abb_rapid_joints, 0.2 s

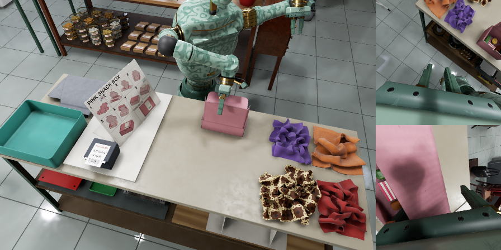R joints 137 24 -121 105 -128 99 -3, 583 -178 977, 45 -37 -81, 62 -53 58, 105. L joints 130 89 -63 128 -117 132 -18, 372 371 1124, 46 -12 -88, -26 -97 0, 30. Torso joints 212. Base. Camera 1287 -666 1927, -57 25 -78, 41 91 0
T_ROB_R: MoveAbsJ [137.2,23.7,-120.9,105.2,-127.6,99.0,-3.0], vmax, fine, tool0;
T_ROB_R: g_MoveTo 105.4;
T_ROB_L: MoveAbsJ [129.8,89.2,-63.4,128.0,-117.0,131.9,-18.3], vmax, fine, tool0;
T_ROB_L: g_MoveTo 30.0;
Set_torso [212.4];
Set_base [0.0,0.0,0.0];

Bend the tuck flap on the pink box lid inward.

T_ROB_R: MoveAbsJ [141.3,22.3,-118.0,106.0,-122.9,102.9,-5.2], vmax, fine, tool0;
T_ROB_L: MoveAbsJ [129.7,89.3,-63.4,128.1,-117.0,131.9,-18.3], vmax, fine, tool0;
Set_base [0.1,0.1,0.0];
